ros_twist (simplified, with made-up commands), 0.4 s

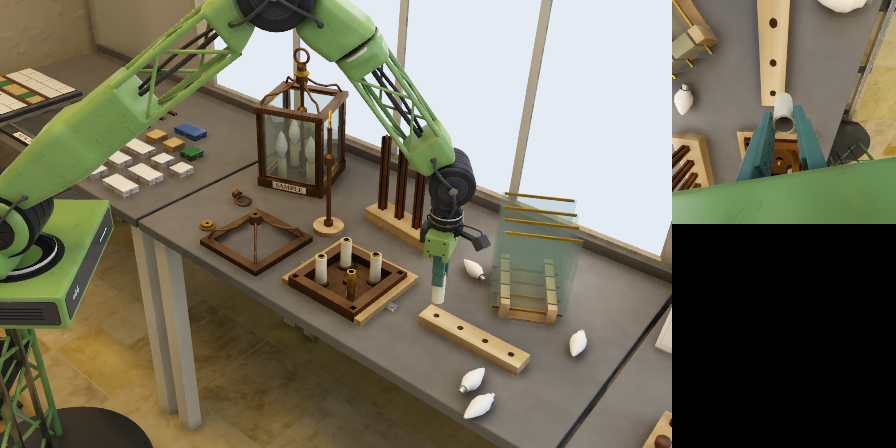R 905 -21 135, 2 0 -100, -40 -92 -1, 24. Base. Camera 668 -1189 1029, 2 84 -54, 100 -1 2

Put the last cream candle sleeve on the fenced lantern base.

twist: {linear: {x: -0.236, y: 0.134, z: 0.043}, angular: {x: 0.01, y: 0.01, z: 0.30}}
gripper: {position: 0.022}
cmd_vel: {linear: {x: 0.000, y: 0.000}, angular: {z: 0.000}}
